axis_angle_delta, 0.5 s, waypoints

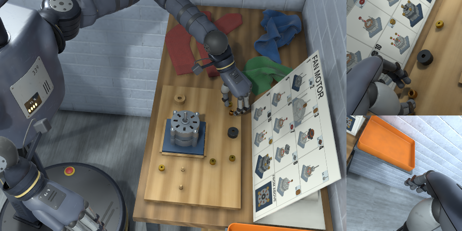R 404 -271 277, 0 0 -100, 100 0 0, 96, tips 15 -12 123, 21 106 124, 4 106 125, -13 107 122, -28 104 102. L 571 334 48, 0 0 -100, -92 38 0, 28, tips 15 -25 124, 24 -68 125, 6 -68 125, -10 -40 66, -22 -39 60. Camera 721 -523 1049, -24 58 -78, 92 38 0

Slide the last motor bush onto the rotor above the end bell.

right position: 0.0 0.0 0.0
left position: 0.0 0.0 -1.5; gripper: 2.0; thumb: 0.1 -0.6 -0.1; index: -0.1 0.5 0.0; middle: 0.0 0.4 0.0; ring: 0.0 0.0 0.0; little: 0.0 0.0 0.0
